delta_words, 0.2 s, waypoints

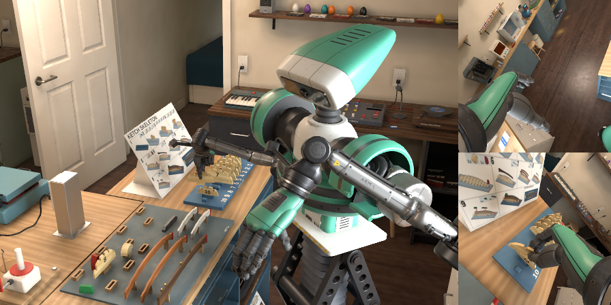R -119 947 1869, 0 100 0, 6 0 100, 1, tips 15 38 125, 24 54 126, 6 54 125, -10 43 56, -22 42 51. L 59 588 819, 1 100 0, 82 -1 57, 96, tips 15 12 123, 21 -106 124, 4 -106 125, -12 -107 122, -28 -104 102. Base. Camera 1074, 0 42 91, 100 1 0

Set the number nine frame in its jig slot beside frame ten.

R right 24 down 1 away 23 cw 9 tipright 1 close 1t501511497i498494498m500494497r500500500l501500501 L right 0 B500500500
